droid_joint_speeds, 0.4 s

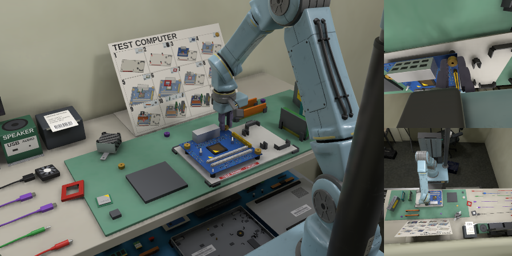R joints 12 29 8 109 -18 49 -15, 532 -51 54, 0 0 -100, 1 -100 0, 17. Torso joints 464. Base. Camera -257 564 625, 73 -46 -50, -55 -84 -2

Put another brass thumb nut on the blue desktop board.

[-0.41, 0.03, -0.56, -0.06, 0.40, 0.03, 1.70, 0.90, 0.000, 0.000, 0.000, 0.000]
